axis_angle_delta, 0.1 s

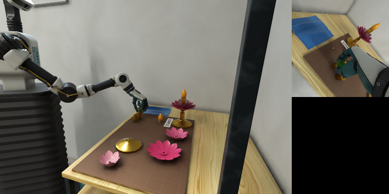R 648 -180 71, 0 0 -100, 97 -26 0, 17, tips 15 30 124, 23 63 125, 6 63 125, -10 41 58, -22 41 52. Base. Camera 414 -1097 407, 27 93 -26, 96 -28 1

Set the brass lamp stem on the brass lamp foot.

position: 0.0 0.0 1.4; rotation: -0.87 0.49 0.01 0.5; gripper: 0.0; thumb: 0.1 0.9 -0.2; index: -0.1 -0.6 -0.1; middle: 0.0 -0.5 -0.2; ring: 0.0 0.1 -0.1; little: 0.0 0.1 -0.1
base: 0.0 0.0 0.0
